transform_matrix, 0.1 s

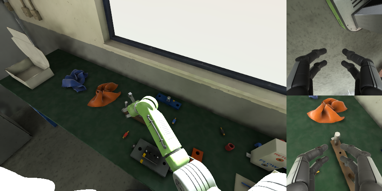R 567 79 972, 49 38 -79, 63 -78 1, 31, tips 18 -23 146, 18 23 147, -18 23 146, -18 -24 147. L -22 365 574, -31 -1 -95, -60 -78 20, 39, tips 18 28 147, 18 -28 146, -18 -28 146, -18 28 147. Base. Head 0 50. Camera 109 1 1647, 64 0 -77, 0 -100 0
right matrix: 0.604 0.631 0.487 0.567 0.502 -0.775 0.383 0.079 0.619 0.013 -0.785 0.972; gripper: 0.031; thumb: 0.018 -0.023 0.146; index: 0.018 0.023 0.147; middle: -0.018 0.023 0.146; ring: -0.018 -0.024 0.147
left matrix: 0.739 -0.598 -0.309 -0.022 -0.630 -0.776 -0.006 0.365 -0.236 0.200 -0.951 0.574; gripper: 0.039; thumb: 0.018 0.028 0.147; index: 0.018 -0.028 0.146; middle: -0.018 -0.028 0.146; ring: -0.018 0.028 0.147
base: 0.000 0.000 0.000
head: 0.002 0.872

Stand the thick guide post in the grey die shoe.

right matrix: 0.653 0.525 0.546 0.582 0.409 -0.851 0.329 0.087 0.637 0.009 -0.770 0.974; thumb: 0.018 -0.024 0.147; index: 0.018 0.024 0.146; middle: -0.018 0.024 0.146; ring: -0.018 -0.024 0.146
left matrix: 0.740 -0.598 -0.309 -0.022 -0.630 -0.776 -0.007 0.365 -0.236 0.199 -0.951 0.574; gripper: 0.040; index: 0.018 -0.028 0.147; middle: -0.018 -0.028 0.147; ring: -0.018 0.028 0.146
